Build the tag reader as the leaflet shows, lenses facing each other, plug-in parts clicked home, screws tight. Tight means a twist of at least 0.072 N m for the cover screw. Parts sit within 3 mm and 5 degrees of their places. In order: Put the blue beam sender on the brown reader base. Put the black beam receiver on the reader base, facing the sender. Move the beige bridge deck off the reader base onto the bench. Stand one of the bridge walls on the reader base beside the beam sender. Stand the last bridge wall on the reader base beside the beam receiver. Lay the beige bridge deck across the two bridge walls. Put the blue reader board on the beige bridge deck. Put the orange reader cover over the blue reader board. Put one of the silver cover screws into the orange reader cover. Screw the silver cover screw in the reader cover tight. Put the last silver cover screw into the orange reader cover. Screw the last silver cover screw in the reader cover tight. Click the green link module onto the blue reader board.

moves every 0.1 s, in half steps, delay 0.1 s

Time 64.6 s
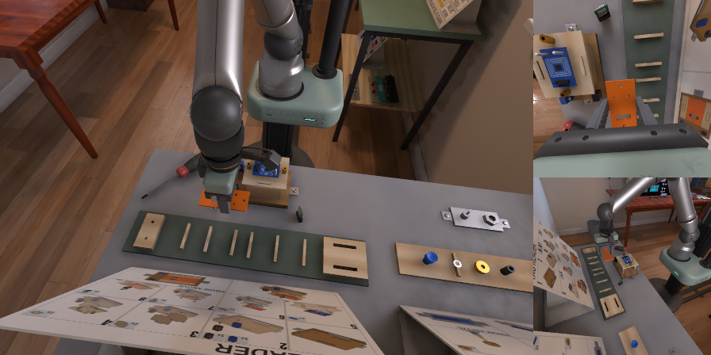C554 R483629334500600500488500401047e485529415

R568464564
R565468561
R554490549
R535514534
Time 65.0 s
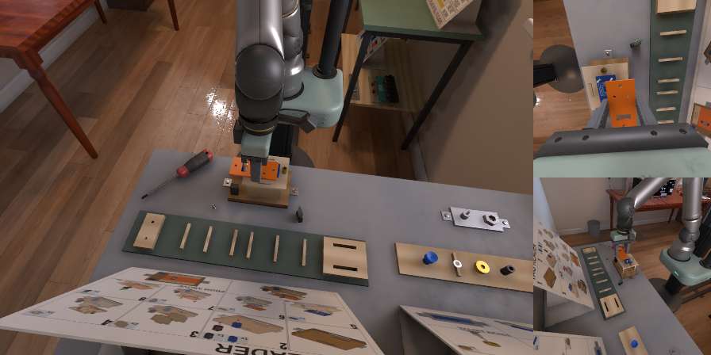C554 R498621348500600500488500401047e495521429

R518522517
R506516505
R502508499
hold
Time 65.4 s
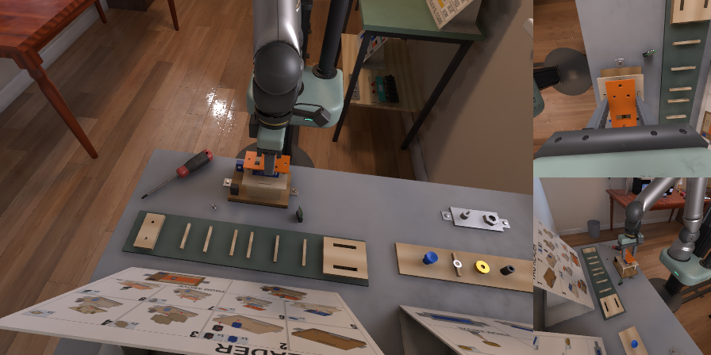C554 R503624353500600500488500401047e498520431

hold
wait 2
R500502500
R500504500
R500506503
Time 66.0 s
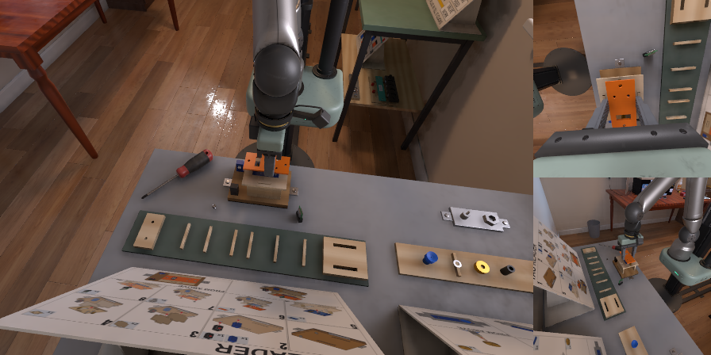C554 R503625353500600500488500401047e497520430

R500508503
R500508500
R500510500
R500508500
